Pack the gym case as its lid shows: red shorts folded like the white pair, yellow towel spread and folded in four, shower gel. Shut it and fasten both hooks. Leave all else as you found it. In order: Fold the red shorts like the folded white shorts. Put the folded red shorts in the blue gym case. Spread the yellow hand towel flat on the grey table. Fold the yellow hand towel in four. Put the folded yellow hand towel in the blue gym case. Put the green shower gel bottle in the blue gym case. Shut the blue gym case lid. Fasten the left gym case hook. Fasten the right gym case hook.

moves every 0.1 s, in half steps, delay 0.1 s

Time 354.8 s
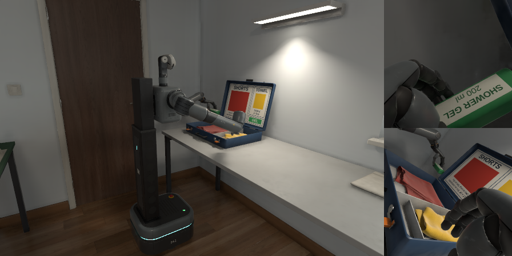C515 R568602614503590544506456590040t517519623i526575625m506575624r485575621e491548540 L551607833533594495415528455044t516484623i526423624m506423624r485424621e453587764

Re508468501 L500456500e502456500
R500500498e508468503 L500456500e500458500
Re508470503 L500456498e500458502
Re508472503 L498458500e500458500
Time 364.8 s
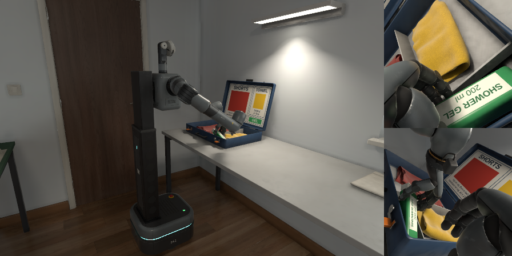C515 R568602613503590544506456590040t517519623i526575625m506575624r485575621e495534541 L550623663466594501424473441045t516484624i526423624m506423625r485423621e493556720

Lt500501500i500499500m500499500r500499500
Lt500501500i500498500m500498500r500498500e508482501
Lt500501500i500498500m500498500r500498500
L500498502t500503500i500497500m500497500r500497500
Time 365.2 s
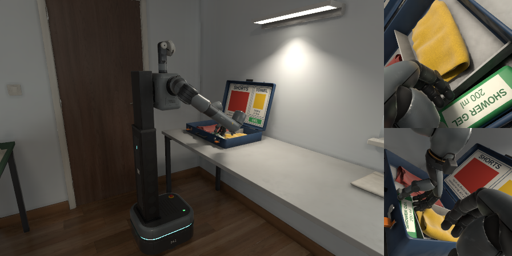C515 R568602613503590544506456590040t517519623i526575625m506575624r485575621e495534541 L550623663466594501424473441049t517486624i526421624m506422625r485422621e494553720

Lt500503500
Lt500501500i500499500r500498500e504488500
L500490502
L500480502500500498500i500499500m500499500r500498500e507476509
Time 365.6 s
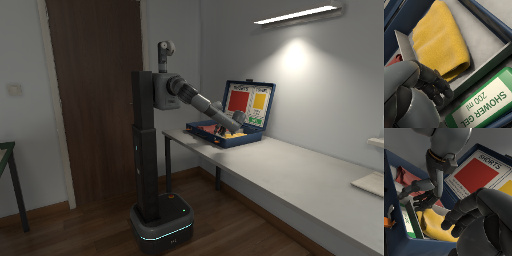C515 R568602613503590544506456590040t517519623i526575625m506575624r485575621e495534541 L550623663466594501424473441053t516489624i527419624m506419625r484419621e494551721

L500476502e507476509
L500476504500500496500r500499500e503482512
L500482502
hold
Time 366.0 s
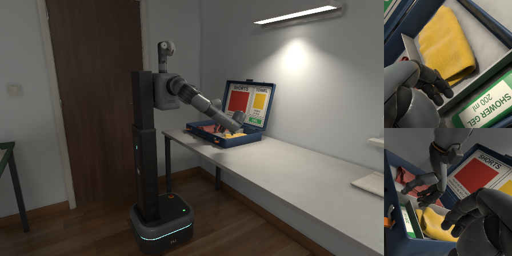C515 R568602613503590544506456590040t517519623i526575625m506575624r485575621e495534541 L550618664469595501423475441054t516488624i527418624m506418625r484418621e495547723

hold
hold
hold
L498496502
Re502496500 L498492502e500494500
